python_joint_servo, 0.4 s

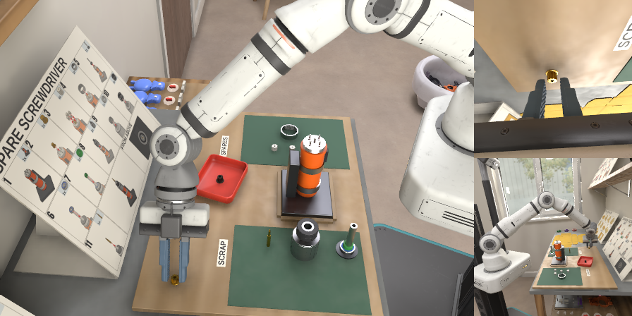R joints -44 55 77 49 46 77, 480 565 39, -22 53 -82, -92 -38 0, 18. Torso joints 450. Camera 201 911 734, 31 -65 -70, -90 -43 1
arm.servo_j([-0.760, 0.953, 1.350, 0.851, 0.796, 1.341])
arm.gripper.move(0.018)
torso.move(0.450)

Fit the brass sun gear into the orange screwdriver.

arm.servo_j([-0.760, 0.954, 1.349, 0.851, 0.796, 1.341])
arm.gripper.move(0.000)
